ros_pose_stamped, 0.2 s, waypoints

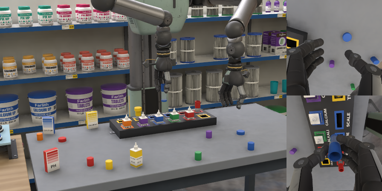R 367 -99 172, 1 0 -100, -100 -1 -1, 21, tips 0 -19 145, 23 13 145, 0 20 147, -23 14 146. L 568 137 125, -1 -1 -100, 97 24 -1, 45, tips 0 33 145, 23 -31 146, 0 -30 146, -23 -31 146. Base. Camera 2028 -773 608, -91 32 -25, 33 94 -3
right_pose: {position: {x: 0.3668, y: -0.0985, z: 0.1720}, orientation: {x: -0.710, y: 0.704, z: -0.002, w: 0.005}}
right_gripper: {position: 0.0212}
right_thumb: {thumb_x: 0.0000, thumb_y: -0.0189, thumb_z: 0.1447}
right_index: {index_x: 0.0230, index_y: 0.0134, index_z: 0.1455}
right_middle: {middle_x: 0.0000, middle_y: 0.0200, middle_z: 0.1470}
right_ring: {ring_x: -0.0230, ring_y: 0.0137, ring_z: 0.1456}
left_pose: {position: {x: 0.5681, y: 0.1368, z: 0.1253}, orientation: {x: 0.615, y: 0.789, z: -0.007, w: 0.001}}
left_gripper: {position: 0.0452}
left_thumb: {thumb_x: 0.0000, thumb_y: 0.0325, thumb_z: 0.1447}
left_index: {index_x: 0.0230, index_y: -0.0307, index_z: 0.1461}
left_middle: {middle_x: 0.0000, middle_y: -0.0304, middle_z: 0.1464}
left_ring: {ring_x: -0.0230, ring_y: -0.0308, ring_z: 0.1465}
base: {forward: 0.0000, left: 0.0000, turn_left: 0.000}

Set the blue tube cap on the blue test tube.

right_pose: {position: {x: 0.3496, y: -0.0720, z: 0.1416}, orientation: {x: -0.710, y: 0.704, z: 0.000, w: 0.006}}
right_gripper: {position: 0.0063}
right_thumb: {thumb_x: 0.0000, thumb_y: -0.0144, thumb_z: 0.1431}
right_index: {index_x: 0.0230, index_y: 0.0133, index_z: 0.1455}
right_middle: {middle_x: 0.0000, middle_y: 0.0117, middle_z: 0.1446}
right_ring: {ring_x: -0.0230, ring_y: 0.0138, ring_z: 0.1455}
left_pose: {position: {x: 0.6071, y: 0.1464, z: 0.1014}, orientation: {x: 0.614, y: 0.790, z: -0.003, w: 0.004}}
left_gripper: {position: 0.0458}
left_thumb: {thumb_x: 0.0000, thumb_y: 0.0326, thumb_z: 0.1443}
left_index: {index_x: 0.0230, index_y: -0.0309, index_z: 0.1461}
left_middle: {middle_x: 0.0000, middle_y: -0.0305, middle_z: 0.1463}
left_ring: {ring_x: -0.0230, ring_y: -0.0310, ring_z: 0.1465}
